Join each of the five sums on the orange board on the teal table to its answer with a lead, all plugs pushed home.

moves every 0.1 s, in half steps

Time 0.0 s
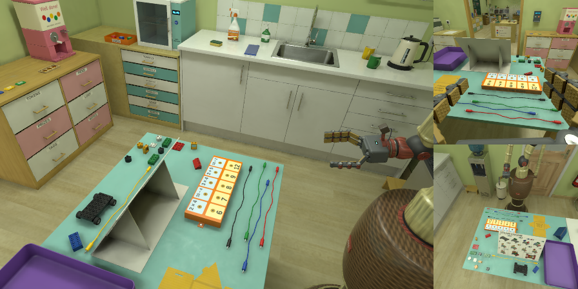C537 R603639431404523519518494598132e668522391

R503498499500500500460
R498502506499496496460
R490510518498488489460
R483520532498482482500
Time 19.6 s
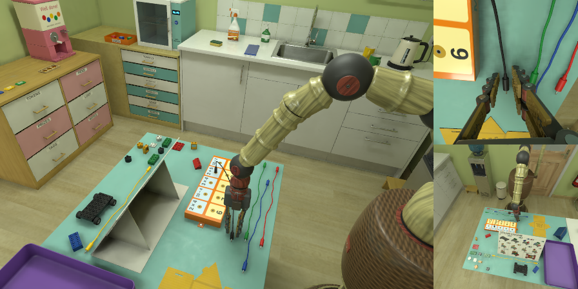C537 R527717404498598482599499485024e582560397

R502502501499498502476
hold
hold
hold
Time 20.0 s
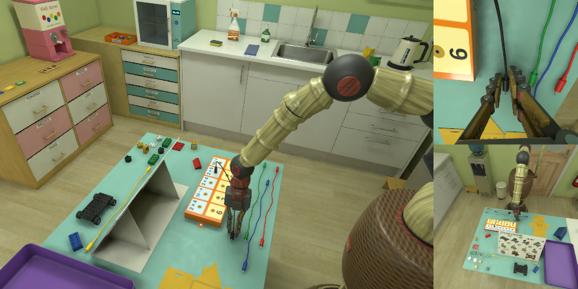C537 R528717404498598482599499485013e582560398

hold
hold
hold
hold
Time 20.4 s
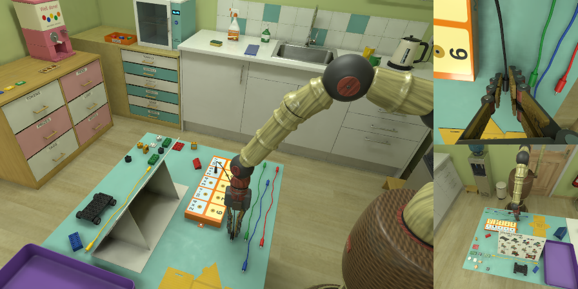C537 R528717404498598482599499486012e582560398

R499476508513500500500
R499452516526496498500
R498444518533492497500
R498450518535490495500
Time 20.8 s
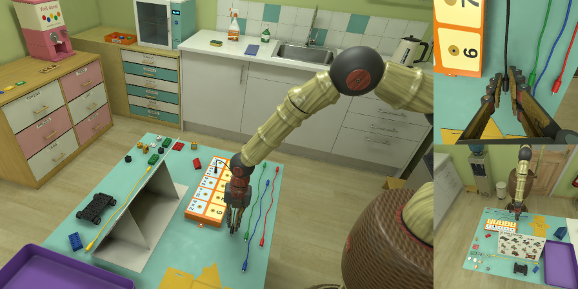C537 R527711407499600497599500489013e584553392

R493456521537488496500
R490460522537488496500
R490464522539488498500
R492464525539488498500
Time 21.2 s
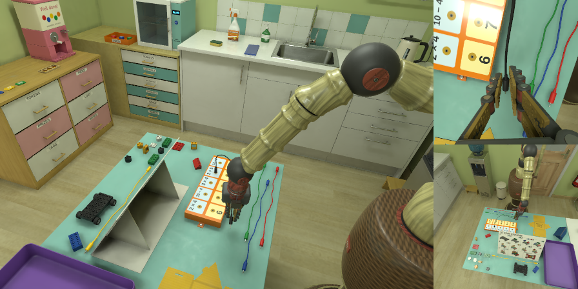C537 R525703411501597524600500498013e585549383

R494468523538486500500
R492470523537486502500
R494476523537486502500
R494478523539484503500
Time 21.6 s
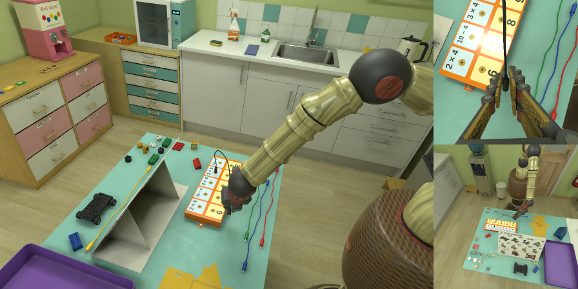C537 R523697416496587549600500508012e586550376

R494484523539484505500
R492484523536484506500
R496488524535484508500
R496492524537482509500
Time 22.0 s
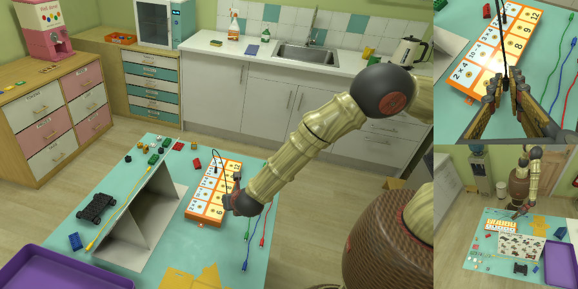C537 R521695421486571569598500520012e586556370

R496494524537482509500
R496496524535484510500
R495498526534484512500
R494498530535484514500
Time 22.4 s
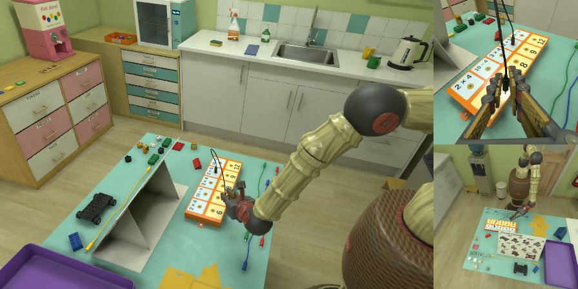C537 R520695426473550583595499532012e585566368

R491502533535484514500
R490508537535486514500
R486516540532490513500
R487522538523494512500
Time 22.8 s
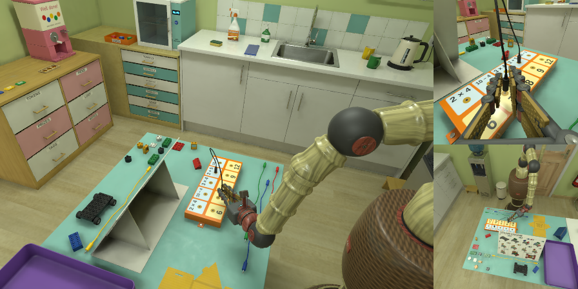C537 R517697433461525589592499540012e581582371

R492514525514498507500
hold
hold
hold
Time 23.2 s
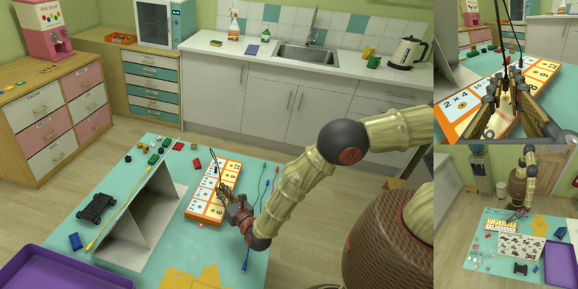C537 R516699436460518590591499541012e579588372

hold
hold
R500504500502500494500
R497510497506500489500
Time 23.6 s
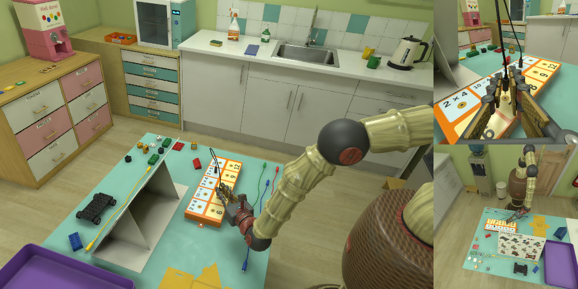C537 R516700436460518590591498541012e579588372

R499510497505500491500
R500506500
R501504503
R503504503
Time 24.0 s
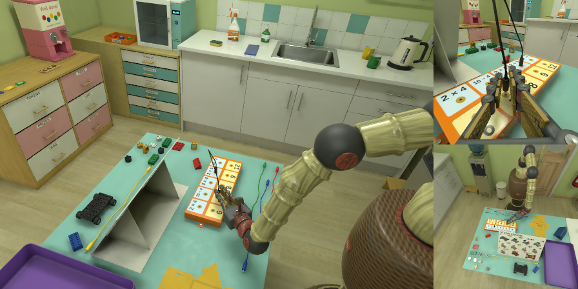C537 R515702436461517590591493541012e577591371

R504508501
R504510501
R503512503
hold
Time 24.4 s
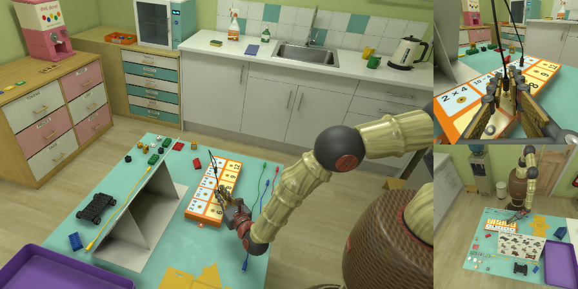C537 R514702436461516591591493541012e577592371

hold
hold
hold
hold
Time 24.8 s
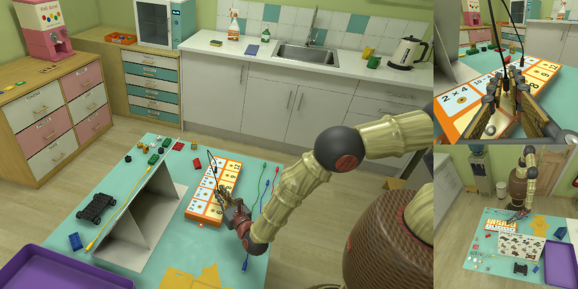C537 R514702436461516591591493541012e577593371

R508500503
R508492503
R509490503492500504500
R506492502492500512500
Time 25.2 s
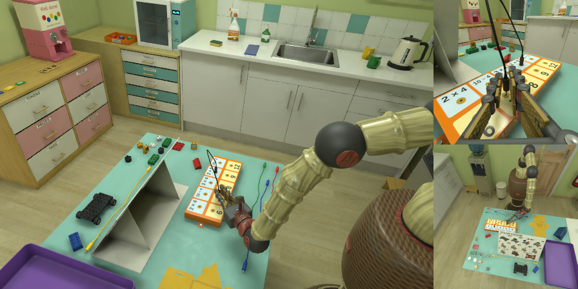C537 R515702436460519590591496541012e578590372

R504496499495500509500
R503502499
R502504501
R502504501
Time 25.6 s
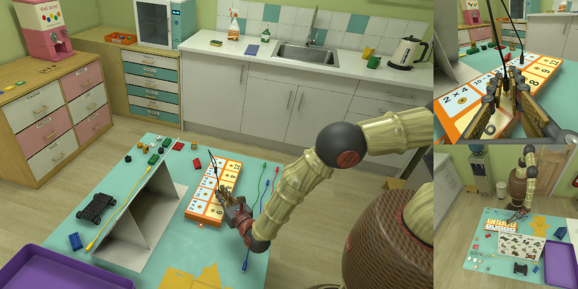C537 R515703436460519590591499541012e578590372

R502504501
R504504501
hold
hold
R502500501
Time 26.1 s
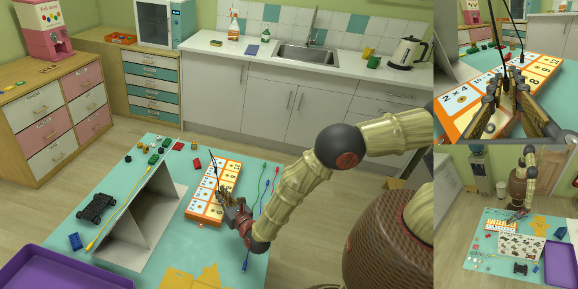C537 R515704436460519590591499541012e578591372

hold
hold
R504504501
R504508501
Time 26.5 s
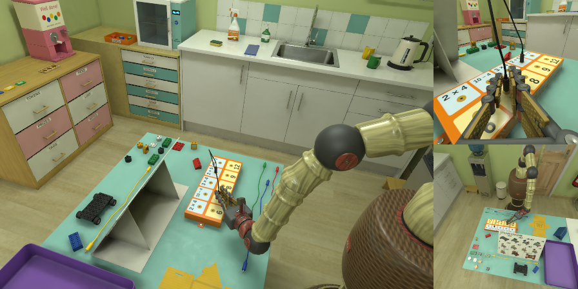C537 R515704436460519590591499541012e578592372

R506510500
R506514500
R506518500
R506518500
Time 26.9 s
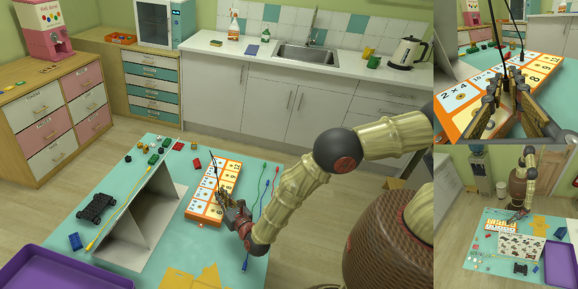C537 R515706436460518590591500541012e577594372

hold
hold
R504504501
R504496501497500497511
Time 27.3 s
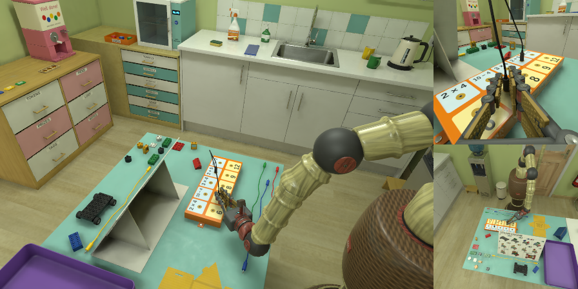C537 R515706436460518590591499541012e577594372

R504494501496500499500
hold
hold
hold
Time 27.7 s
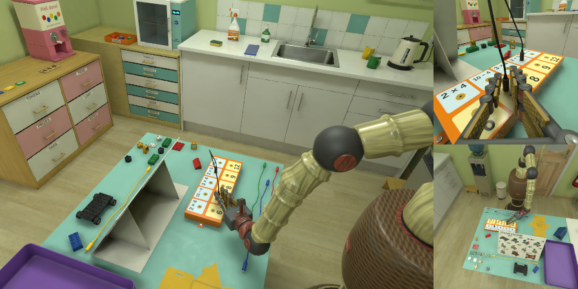C537 R515705436460519590591500541016e578593372

R502496501
R503496499498500499507
R509486486493500496500
R517474470484500492500
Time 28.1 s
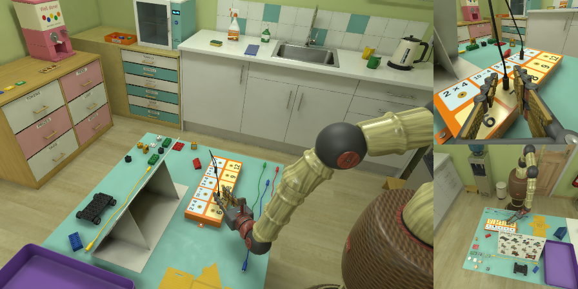C537 R516704434460523589591499541030e578590371

R523464457474504491500
R526464454468508487500
R523468459467512486500
R521474465467516486500
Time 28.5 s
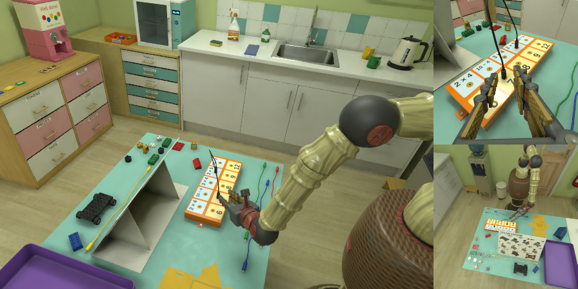C537 R521697424469546583593500536030e584571367

R517480468466518488500
R516482472465518490500
R517482474465518490500
R519482477465520492500
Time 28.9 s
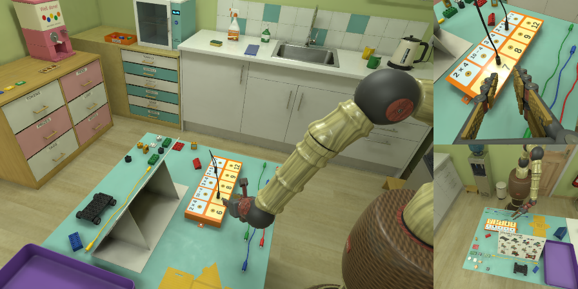C537 R525694418483568571597500523030e588557368

R519484477467520493500
R519488477466520495500
R519490477466518495500
R518490479465518497500
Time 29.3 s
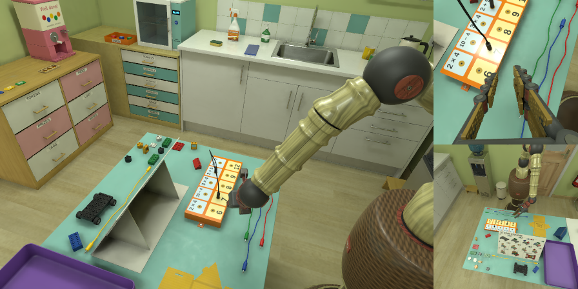C537 R528692413495584554600500510030e590547371

R520494479465520498500
R522496478465520498500
R522498478465518498500
R520500477466518501500
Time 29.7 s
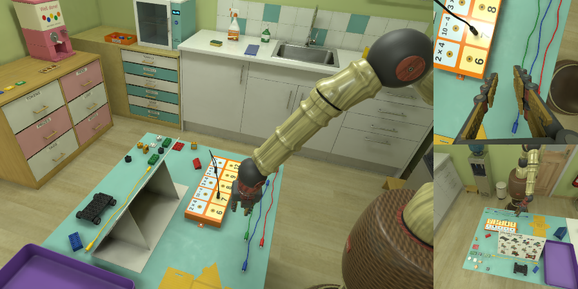C537 R533692407501595531600500496030e592541377

R520502477465518503500
R522504478465518505500
R525508477465518505500
R522512478465518505500
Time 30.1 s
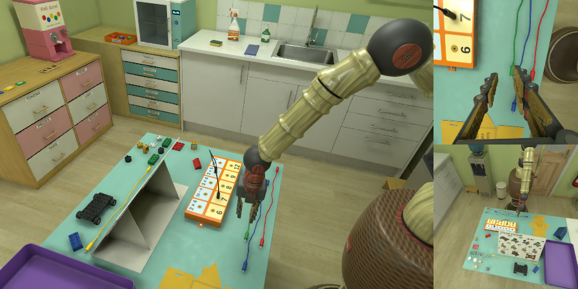C537 R537694402501600506598500482030e594537384

R522516480466518507500
R521522482468518508500
R517528489475516506500
R508530496482512504500
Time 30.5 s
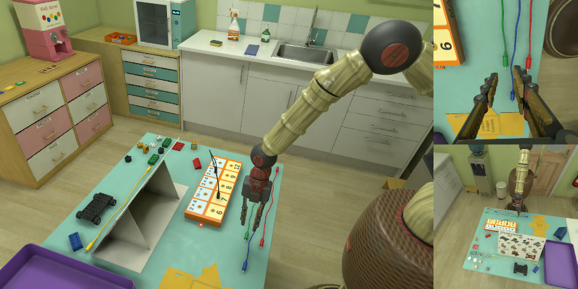C537 R540700399496599485595500470030e595540391

R502518501490506503500
R504506501
hold
hold
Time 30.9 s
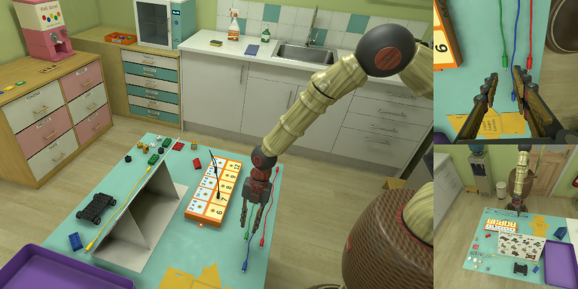C537 R540702399495598483595500469030e594542393

hold
hold
R507526517499500502494
R512556532
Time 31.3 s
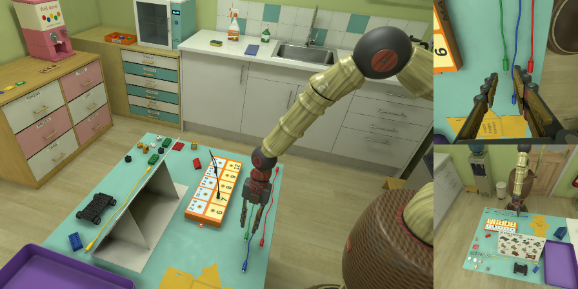C537 R541704400494598483595500469030e593544394

R512566527
R507556515500500500500
R505538504
R504522499
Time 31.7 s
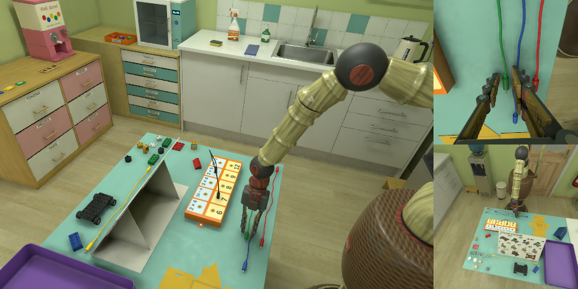C537 R542717404495598482595500469024e589554399

R502506501
R502504501500500500476
hold
hold
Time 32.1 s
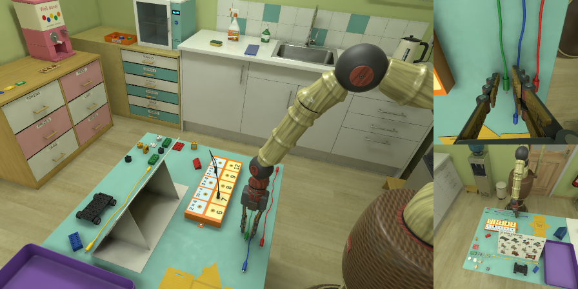C537 R542717404495598483595499469023e588554399

hold
hold
hold
hold
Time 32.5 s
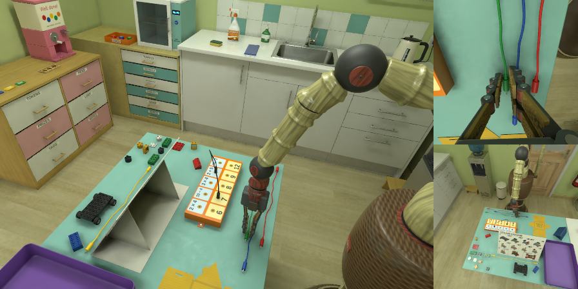C537 R542718404495598482595499469013e588555399

hold
hold
hold
R498480506509498499500
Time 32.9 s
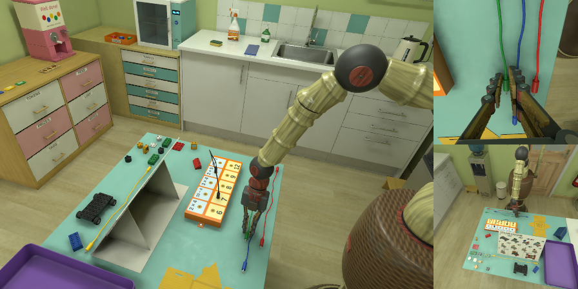C537 R542717404495598483595499469012e588555399

R494460511518498496500
R483448511529498491500
R471450511536496489500
R459454514538496488500
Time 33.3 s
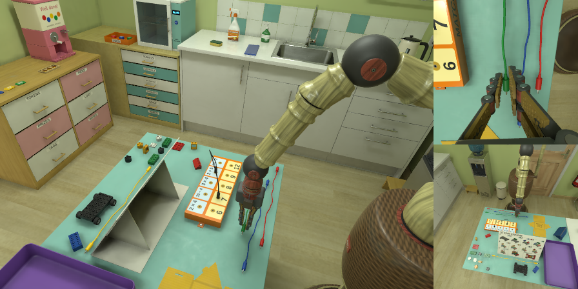C537 R537708407502600505596500471012e587547391

R457458515538496488500
R454460516539494490500
R454462516539494490500
R452464515539496492500
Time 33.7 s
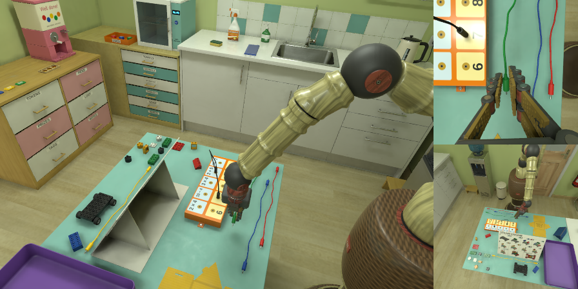C537 R527700410509594532597499475012e583549380

R452468517539494492500
R452472517541494493500
R452474517541494493500
R452478517541494493500
